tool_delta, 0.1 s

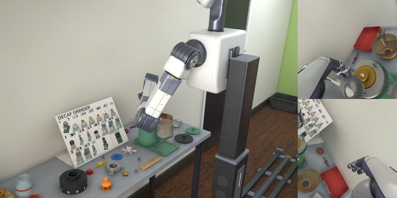R 200 566 1971, 0 100 0, -99 0 16, 96, tips 15 -12 123, 21 106 124, 4 106 125, -13 107 122, -28 104 102. L 11 698 1714, 0 100 -1, 29 -1 -96, 57, tips 15 -10 125, 24 -81 125, 7 -82 125, -10 -42 56, -22 -41 51. Base. Camera 961, 1 36 93, 100 -3 0

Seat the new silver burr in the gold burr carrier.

R500500500500500500500t500500500i500500500r500500500 L524467512500500502486t501480498i499511499m500510498r500501501l501501501
